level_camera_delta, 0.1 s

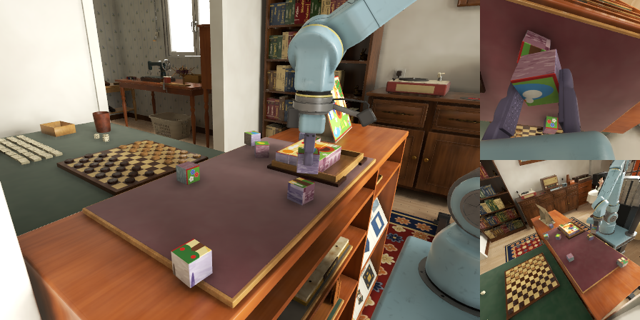R 129 187 524, 0 100 -1, -18 -1 -98, 39. Base. Camera 309, 0 34 94, 100 0 0

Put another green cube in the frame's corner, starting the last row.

R534499556500522500490 B500500500
